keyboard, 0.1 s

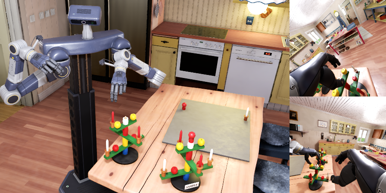R -394 591 1350, 67 74 5, 52 -42 -74, 46, tips 15 16 125, 23 77 126, 6 78 126, -10 40 66, -21 39 59. L -123 724 1356, -4 96 -28, 1 28 96, 45, tips 15 -17 125, 24 -77 126, 6 -77 126, -10 -40 66, -21 -39 59. Base. Camera 1063, 2 46 89, 100 -4 0

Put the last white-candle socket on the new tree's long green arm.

L> d17 f4 w15 i1 q2
